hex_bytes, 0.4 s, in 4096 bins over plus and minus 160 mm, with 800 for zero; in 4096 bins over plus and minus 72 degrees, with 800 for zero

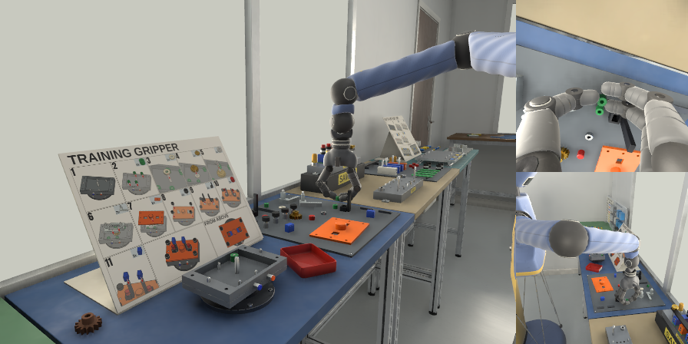R 273 321 1169, -1 100 1, 92 1 -40, 5, tips 0 -16 158, 15 8 159, -15 16 160. Base. Camera 342, 0 19 98, 100 1 0

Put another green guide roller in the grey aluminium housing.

6E27D854C7FD7F7849FC5800800800800800800800800800800800800
